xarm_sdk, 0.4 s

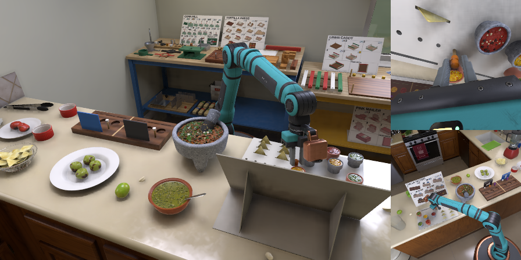R 464 676 60, 13 16 -98, -79 62 0, 25. Base. Camera 1301 983 738, -60 -59 -54, -68 73 -5
arm.set_servo_cartesian([464.5, 675.9, 59.9, -179.8, 11.5, -128.2])
arm.set_gripper_position(193)
base.move(0.0, 0.0, 0.0)

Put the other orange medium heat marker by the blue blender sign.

arm.set_servo_cartesian([464.7, 674.2, 57.9, -179.9, 11.6, -128.1])
base.move(0.0, -0.1, 0.0)
